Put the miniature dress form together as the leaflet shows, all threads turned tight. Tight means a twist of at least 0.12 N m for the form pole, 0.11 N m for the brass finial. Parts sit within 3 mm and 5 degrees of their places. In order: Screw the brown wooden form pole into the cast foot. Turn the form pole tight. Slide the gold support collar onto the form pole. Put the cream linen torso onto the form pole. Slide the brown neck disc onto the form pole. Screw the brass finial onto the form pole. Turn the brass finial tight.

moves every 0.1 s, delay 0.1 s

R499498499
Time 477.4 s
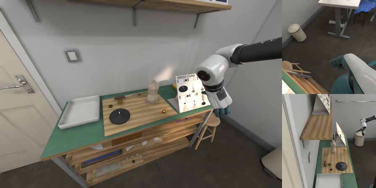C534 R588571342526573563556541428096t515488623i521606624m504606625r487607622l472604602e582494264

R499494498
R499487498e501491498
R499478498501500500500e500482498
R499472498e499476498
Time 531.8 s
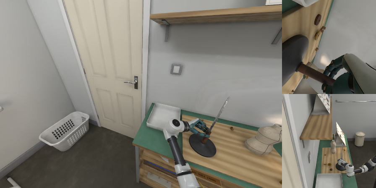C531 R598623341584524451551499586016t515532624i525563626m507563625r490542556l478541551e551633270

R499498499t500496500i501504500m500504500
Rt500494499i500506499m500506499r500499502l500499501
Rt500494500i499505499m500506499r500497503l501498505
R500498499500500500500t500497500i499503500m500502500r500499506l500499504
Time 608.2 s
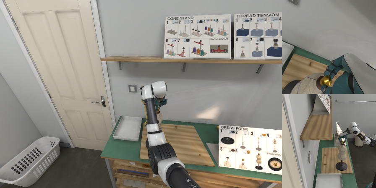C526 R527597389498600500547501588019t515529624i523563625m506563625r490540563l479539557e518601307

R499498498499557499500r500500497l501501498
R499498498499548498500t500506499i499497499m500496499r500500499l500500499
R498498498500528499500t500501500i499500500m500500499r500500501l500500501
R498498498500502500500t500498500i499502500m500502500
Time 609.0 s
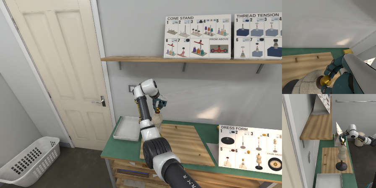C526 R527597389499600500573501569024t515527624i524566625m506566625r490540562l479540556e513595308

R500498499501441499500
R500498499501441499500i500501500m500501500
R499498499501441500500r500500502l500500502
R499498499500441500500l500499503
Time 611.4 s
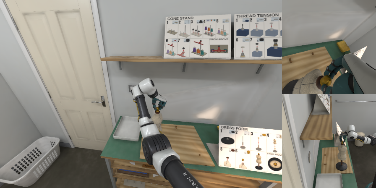C526 R527597389499600500592501538019t515530624i524563625m506564625r490542557l478542551e512591310

R499498498500485499500t500497500i499503500m500503500
R499498498500461500500m500503500
R499498498500447500500i500502500
R500498498501443500500
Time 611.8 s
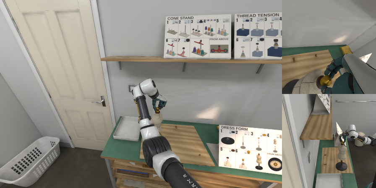C526 R527597389499600500578501563024t515527624i523566625m506567625r490540558l478541552e512593309

R500499499501442499500l501500501
R500498499501441499500r500500502l501499502
R499498499500441500500l501498503
R499498499500441500500r500501505l500499505
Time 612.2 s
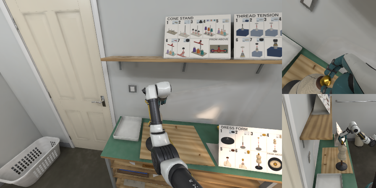C526 R527597389500600500506500600025t515527624i524567625m506567625r490540559l479540553e521603307

R499498499500441500500r500500504
R499498498500442501500l500500503
R499498498500441501500r500500502
R500498499500442501500t500502500i500498500m500498500r500500503l501500502
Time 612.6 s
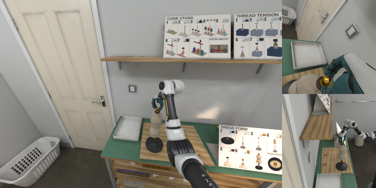C526 R526598389500600500430500571025t515527624i524567625m506567625r490540563l478539558e538599311

R499497499500458501500t500505500i500495500m500496500
R499498498i500496500
R499498498500512500500t500504499i500499500m500499500
R499499498500537500500t500508498i499499499m500499499r500500497l500500498
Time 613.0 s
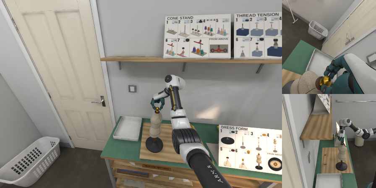C526 R526597389500600501405499531021t515528625i524564626m506564625r490540566l479539560e543588316

R499499498500552500500t501511497i499496498m500497498
R498498498500558501500t502510497l501500497
R498498499500559501500t503510498i500494499m500495499r500500497l501500497
R498498499500559500500
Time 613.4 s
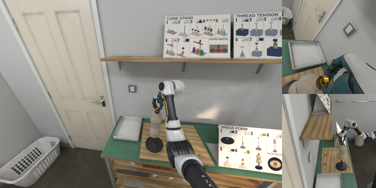C526 R526598389499600500451499587019t514530624i523564625m506564624r490540563l479539557e537600311

R498498499499559499500i499494499r500500497l500500498
R498498499499560499500r500500497l500500498
R498498498499559499500
R498498498500559499500t503511497r500501497l500501498
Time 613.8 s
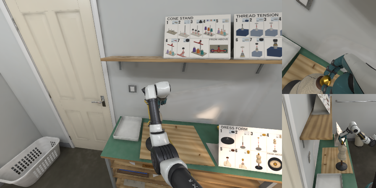C526 R527598389498600500532500595019t514530624i524564625m506563625r491540559l479539554e521602307

R498498499500558499500
R498498499499558499500
R499498499500545499500t501505499i500497499m500498499
R499497499500524499500t500499500i500499500m500499500r500499501l500499501
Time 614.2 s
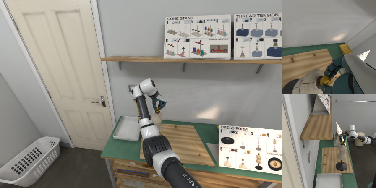C526 R527598389499600500590501543019t515530624i524564625m506563625r491541557l479540553e512592309

Rt500498500i500502500m500502500
R499498498t501497500i500504500m500503500
Rt501498500
Ri500502500
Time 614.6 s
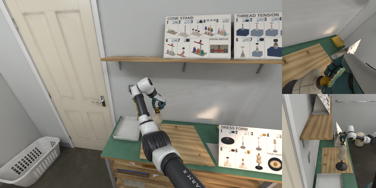C526 R527598389499600500595501532024t515527624i524566625m506566625r491540558l479539553e512588311

Rm500501500r500500503l500500502
R499498499500497500500r500500504l500500503
R499498499500479500500r500499504
R499498498500460500500l501499502
R500499497500448500500r499500502l500500502
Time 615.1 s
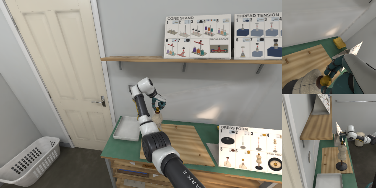C526 R527597389499600500591501543026t515526624i524568625m506567625r491540562l478539556e512590310

R500498498501444500500
R500498499501442500500r500500502l500500502
R500498499501441499500r500500502
R499498499501441500500
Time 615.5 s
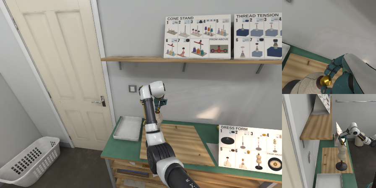C526 R527598389499600500535500594026t515526624i524568625m506567625r490540564l478539558e518601307

R499499499500441500500r500501501
R499498499500441500500
R499498499500441500500
R499498498500441501500
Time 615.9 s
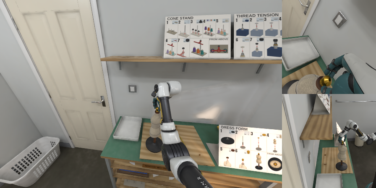C526 R526598389501600500453500589026t515526624i524568625m506567625r490540566l479539559e534601310

R499498498499443501500t500504500i500496500m500497500
R499497498500461501500i500498500m500499500
R499497498500484501500t500503500i500498500m500498500
R499499498500514501500t500503499i500499500
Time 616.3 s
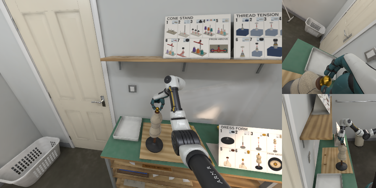C526 R526598389500600500407500537023t515527625i524566625m506566625r490540566l479539559e543589316

R499499498499539500500t500507498i500497499m500498499r500500498l500501499
R499499498500553500500t501511497i499495499m500496499r500500497l501500497
R498498498500558500500i499495498m500496498l501501497
R498498499500559500500t502511497i499495498m499495498r500500497
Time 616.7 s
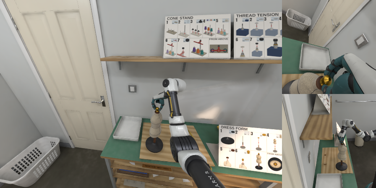C526 R526598389500600500427500569020t514530624i524564625m507565625r490540564l479539558e540598312

R498498499500559500500i499494498r500500497l501501498
R498498499500560500500l500500498
R498497499500559499500t503510497r500500497l500500498
R499497499499559499500l500500498
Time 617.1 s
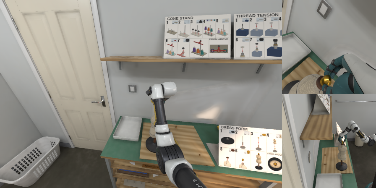C526 R526598389498600500492500600019t514530624i524564625m506564624r490540561l479540555e524603307

R499497499499559499500r500501497l500501498
R499497499500558499500
R498497499500557499500t502510498i499495499m500496499
R499497498500543499500t501505499i500497500m500498500
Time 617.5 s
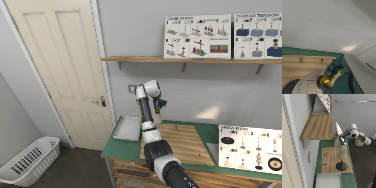C526 R527598389498600500575501566019t515530624i524564625m506564624r491541558l479540552e513596308

R499497498500522499500t500499500i500501500m500501500r500499501l500499501
R499497498500493499500t500498500i500502500m500502500
R499497498500467499500
R499498498500451500500
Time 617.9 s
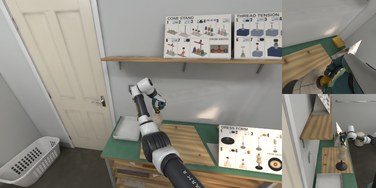C526 R527598389499600501593500538022t514529624i524565625m506565625r491540558l479540553e512589310

R500498498500445500500i500499500
R500499499500442500500i500499500
R500499499500441499500
R499499499501441499500m500499500
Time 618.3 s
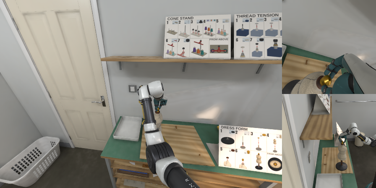C526 R527598389499600500542501591023t514528624i524566625m506566625r491540559l478540553e517601307

R499498499501441500500
R499498499500441500500
R499498499500442500500
R499498498500442501500
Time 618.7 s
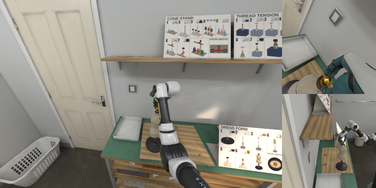C526 R526598389501600500460500592023t515528624i524565625m506565625r491540559l478540553e533602310

R499498498499441501500
R500497498499451501500t500502500m501501500r499500507l500499506
R499498499500475501500t501506499i500498500m501499500r499500506l501500505
R499498498500503501500t501510498i500495499m500496499r499501502l501501502
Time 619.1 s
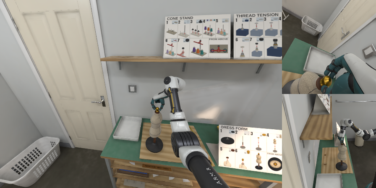C526 R526598389500600500407500537023t515528624i524565625m506565625r490540560l478539554e543590316

R499498498500530500500t501511497i499495499r500500497l501501497
R499498498500548500500t501511497i499495499m500496499r500500497l501500498
R498498498500557500500t502509498r500500497l500500498
R498498499500559501500t502510498m500495499r500501497l500500498
